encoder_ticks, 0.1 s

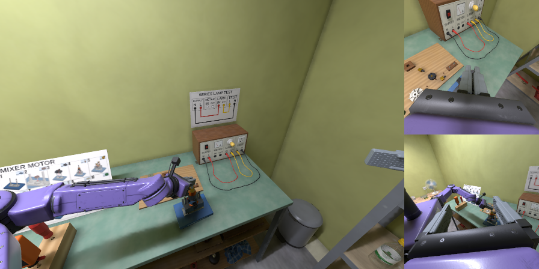R joints 141 101 83 128 146 69 -58, 322 -211 1364, 20 98 -7, 98 -20 1, 94. L joints 102 68 72 131 28 53 49, 540 155 1037, 75 -32 -58, -40 -92 0, 7. Torso joints 770. Base. Camera 139 20 1511, 85 19 -50, 22 -98 0
3652,3201,2989,3500,3713,2832,1388,94,3209,2818,2869,3540,2365,2649,2602,7,770,0,0,2048

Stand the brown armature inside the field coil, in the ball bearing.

3652,3202,2989,3501,3713,2832,1388,94,3204,2820,2867,3541,2355,2645,2608,0,770,0,0,2048
